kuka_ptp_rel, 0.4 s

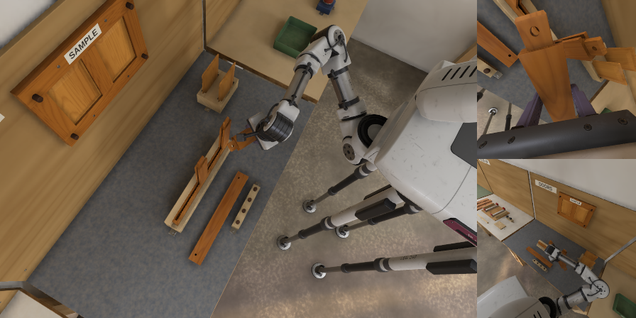R joints 29 116 -71 129 103 -103 30, 564 189 252, 37 -18 -91, 87 -28 41, 50. Torso joints 653. Base. Camera 386 633 1143, 16 -35 -92, -78 -61 9

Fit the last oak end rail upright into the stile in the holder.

PTP_REL {A1 -13.22, A2 2.17, A3 -2.14, A4 -2.58, A5 -6.34, A6 -1.64, A7 21.31}
GRIP(39.6)
